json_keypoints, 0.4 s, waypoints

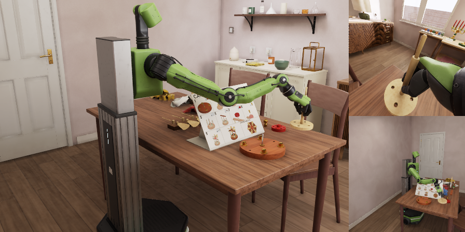R 721 -470 157, 35 15 -93, 41 -91 0, 8, tips 15 34 124, 24 58 126, 6 57 125, -10 42 56. Base. Camera -700 -1563 672, 49 82 -30, 86 -52 -2
{"arm": {"points": [679.5, -488.5, 267.9, 715.1, -457.2, 156.7, 726.8, -483.2, 156.8], "thumb": [15.2, 34.2, 123.8], "index": [24.1, 58.0, 125.8], "middle": [5.7, 57.4, 124.8], "ring": [-10.1, 42.3, 56.3]}, "base": [0.0, 0.0, 0.000]}

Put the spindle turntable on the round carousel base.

{"arm": {"points": [666.6, -498.8, 310.8, 705.1, -472.9, 199.7, 712.6, -491.5, 199.8], "thumb": [16.2, 44.3, 120.8], "index": [23.2, 52.9, 124.3], "middle": [5.6, 54.1, 123.5], "ring": [-10.1, 42.6, 55.8]}, "base": [0.1, 0.0, 0.000]}
